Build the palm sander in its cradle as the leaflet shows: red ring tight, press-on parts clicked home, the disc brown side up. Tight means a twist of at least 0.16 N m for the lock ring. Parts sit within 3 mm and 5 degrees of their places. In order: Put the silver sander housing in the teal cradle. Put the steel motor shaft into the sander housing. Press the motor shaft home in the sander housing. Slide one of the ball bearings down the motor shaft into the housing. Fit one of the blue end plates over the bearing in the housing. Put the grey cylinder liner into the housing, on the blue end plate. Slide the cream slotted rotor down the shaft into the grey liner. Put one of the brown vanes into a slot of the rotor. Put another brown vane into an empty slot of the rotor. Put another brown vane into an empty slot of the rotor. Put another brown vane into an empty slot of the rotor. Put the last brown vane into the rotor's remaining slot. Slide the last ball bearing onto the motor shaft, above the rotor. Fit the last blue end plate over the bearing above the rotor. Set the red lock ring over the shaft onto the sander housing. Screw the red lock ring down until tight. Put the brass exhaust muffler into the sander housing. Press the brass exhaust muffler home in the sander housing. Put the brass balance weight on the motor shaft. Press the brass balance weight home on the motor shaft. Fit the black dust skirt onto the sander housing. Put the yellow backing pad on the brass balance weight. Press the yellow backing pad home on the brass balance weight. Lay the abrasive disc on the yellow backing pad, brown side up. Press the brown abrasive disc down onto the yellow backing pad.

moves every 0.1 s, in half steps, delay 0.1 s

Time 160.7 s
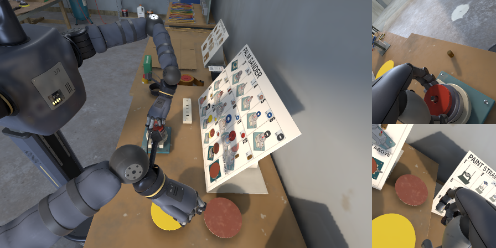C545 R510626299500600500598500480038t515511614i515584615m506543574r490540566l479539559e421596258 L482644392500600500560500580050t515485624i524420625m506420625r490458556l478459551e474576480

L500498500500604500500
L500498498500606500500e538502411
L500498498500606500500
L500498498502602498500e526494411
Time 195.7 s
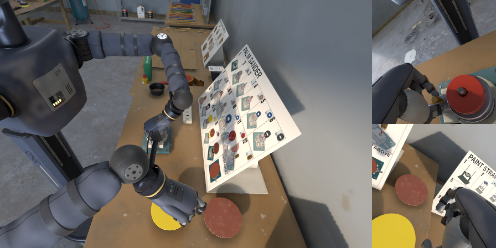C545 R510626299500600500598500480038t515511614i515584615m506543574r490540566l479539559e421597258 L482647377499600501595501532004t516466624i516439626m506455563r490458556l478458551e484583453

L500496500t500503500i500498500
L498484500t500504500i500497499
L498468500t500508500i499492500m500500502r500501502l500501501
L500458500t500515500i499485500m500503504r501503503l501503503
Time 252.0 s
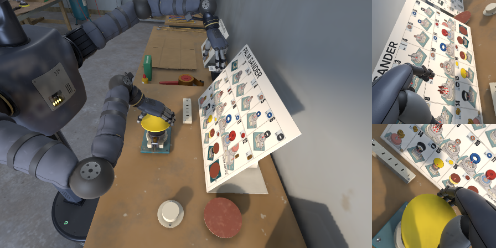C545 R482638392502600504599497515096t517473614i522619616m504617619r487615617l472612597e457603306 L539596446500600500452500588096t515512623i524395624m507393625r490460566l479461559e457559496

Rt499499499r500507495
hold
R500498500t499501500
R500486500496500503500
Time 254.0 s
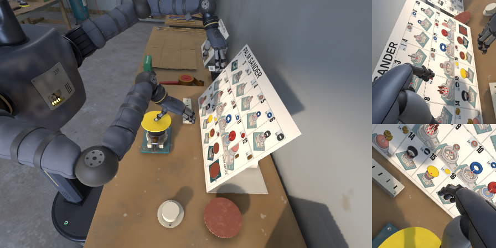C545 R501637394498600500599502515096t515470613i522621615m504622616r487622612l472617592e459599312 L539596446500600500452500588096t515512623i524395624m507393625r490460566l479461559e457558496

R504532499
R504530497t500503502
R504528497t501503502
R502516498
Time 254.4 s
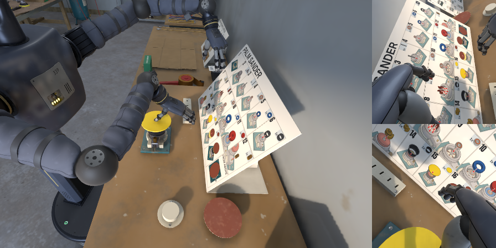C545 R501638394495600500599505515096t515470613i522621615m504622616r487622612l472617592e459600312 L539596446500600500452500588096t515512623i524395624m507393625r490460566l479461559e457558496

R500502498t501504502
R500484498
R497468496t500504502
R496464499t500501501
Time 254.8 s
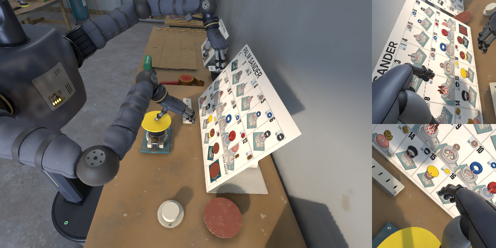C545 R501634394498600500599502515096t516474615i522621615m504622616r487622612l472617592e459598312 L539596446500600500452500588096t515512623i524395624m507393625r490460566l479461559e457558496

R496470501t500499499
R498484500t500498499
hold
hold
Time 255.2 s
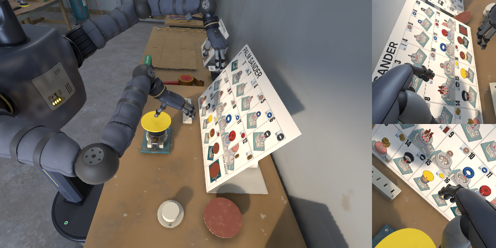C545 R501630394500600500599500515096t516473614i522621615m504622616r487622612l472617592e460597312 L539596446500600500452500588096t515512623i524395624m507393625r490460566l479461559e457558496

hold
hold
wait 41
R500482498t500499499i500501499m500501499r500501500e502486498
R503466491e503476493
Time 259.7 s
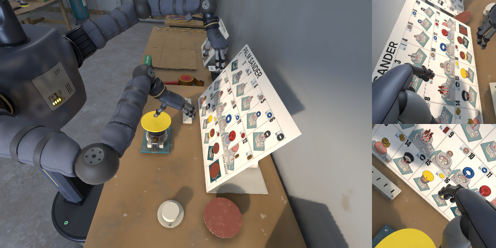C545 R501629394500600500599500515096t515473614i522621615m504622616r487622612l472617592e460595312 L539596446500600500452500588096t515512623i524395624m507393625r490460566l479461559e457558496

R517464467500502500500e498480476
R531472440500504500500e490488453
R544484412500504500500e484490438
R552496396500506498500e476498427
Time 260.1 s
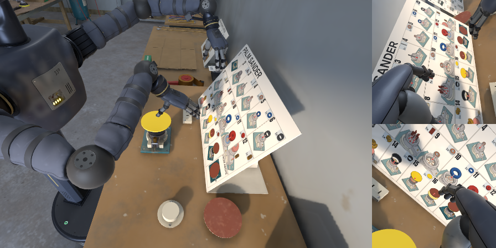C545 R507623382500600500599500513096t514472614i522622614m504623615r487623612l472617592e458592303 L539596446500600500452500588096t515512623i524395624m507393625r490460566l479461559e457559496

R557502389502506498500e469506426
R557504389500506498500e468504432
R556504387500506498500e470500440
R557502389500506498500
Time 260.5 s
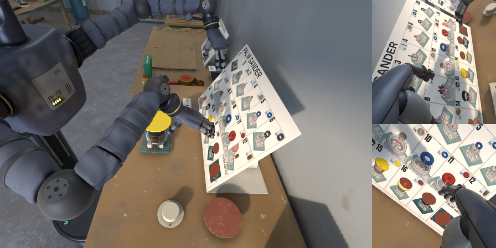C545 R521624355502600500600498508096t514472614i522622614m504623615r487623612l472617592e452592288 L539596446500600500452500588096t515512623i524395624m507393625r490460566l479461559e457558496

R557502389500508498500
R555504390500508498500
R555502390500506498500
R557504389500506498500
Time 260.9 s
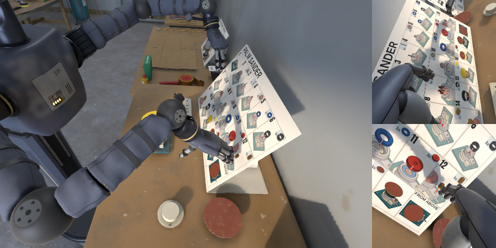C545 R531624334502600500600498503096t514472614i522622614m504623615r487623612l472617592e446593280 L539596446500600500452500588096t515512623i524395624m507393625r490460566l479461559e457558496

R555512392502506498500e485500480
R553528394500506498500e490502488
R544556412499506496500e493520495
R532584434e496532501
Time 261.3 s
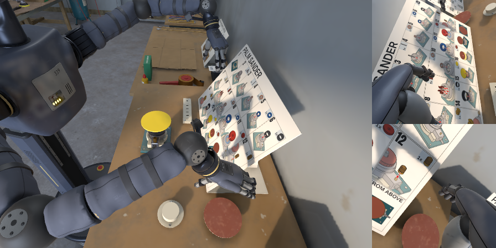C545 R543631312504600500600496499096t514472614i522622614m504623615r487623612l472617592e444594278 L539596446500600500452500588096t515512623i524395624m507393625r490460566l479461559e457558496

R518594463500504498500
R508586487
R502566500
R498542500
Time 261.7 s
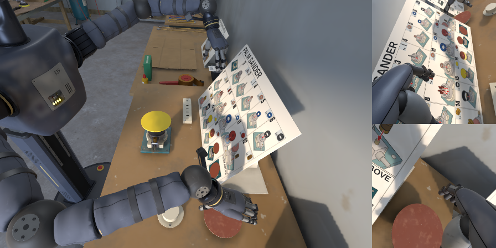C545 R545649307504600500600496497096t514472614i522622614m504623615r487623612l472617592e443602279 L539596446500600500452500588096t515512623i524395624m507393625r490460566l479461559e457558496

R498520502
hold
hold
hold
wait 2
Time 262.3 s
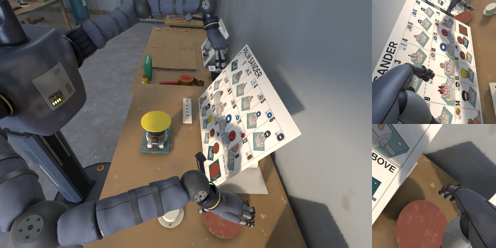C545 R545651307504600500600496497096t514472614i522622614m504623615r487623612l472617592e443603279 L539596446500600500452500588096t515512623i524395624m507393625r490460566l479461559e457558496

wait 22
R500510500
R498522500
R498532500
R500534500
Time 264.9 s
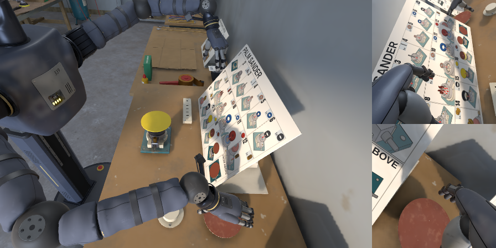C545 R545655307504600500600496497096t514472614i522622614m504623615r487623612l472617592e443605280 L539596446500600500452500588096t515512623i524395624m507393625r490460566l479461559e457558496

R500530500
R500522500
hold
hold
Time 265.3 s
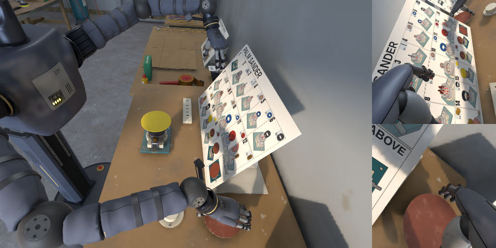C545 R545660307504600500600496497096t514472614i522622614m504623615r487623612l472617592e443607281 L539596446500600500452500588096t515512623i524395624m507393625r490460566l479461559e457558496

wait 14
Rt501505504i499496504m500495504r500493504l500495505
hold
Ri500494504m500494504r500494504l500495505
Rt500502501i500491505m500494504r500495503l500495504
